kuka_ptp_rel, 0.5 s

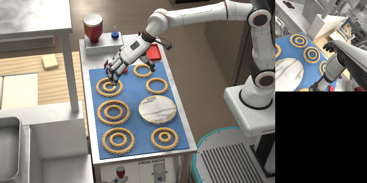R joints 13 11 90 5 55 -48, 689 -66 1102, -1 -1 -100, 98 20 -1, 136, tips 21 -31 165, 30 164 167, 6 165 168, -18 166 162, -40 163 134. Torso joints 472. Base. Camera 1013 1255 2384, -18 -68 -71, -97 24 1

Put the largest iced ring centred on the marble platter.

PTP_REL {A1 -5.22, A2 14.28, A3 -9.29, A4 2.09, A5 -6.32, A6 2.70}
